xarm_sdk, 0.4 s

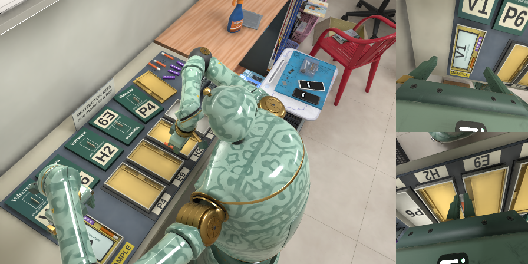R 357 -16 891, 12 0 -99, -1 100 0, 10. L 432 402 978, -1 1 -100, 0 -100 -1, 110. Base. Camera 31 617 1898, 24 -58 -78, -86 -50 11
right.set_servo_cartesian([357.2, -16.5, 890.7, 179.9, 7.1, -179.5])
right.set_gripper_position(76)
left.set_servo_cartesian([432.0, 401.9, 977.8, -179.6, 0.6, 0.0])
left.set_gripper_position(850)
base.move(0.0, 0.0, 0.0)

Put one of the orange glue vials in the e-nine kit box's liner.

right.set_servo_cartesian([341.0, 4.9, 884.3, 179.3, 6.8, -179.1])
right.set_gripper_position(53)
left.set_servo_cartesian([432.1, 401.7, 977.9, -179.7, 0.5, 0.0])
base.move(0.2, 0.2, 0.0)
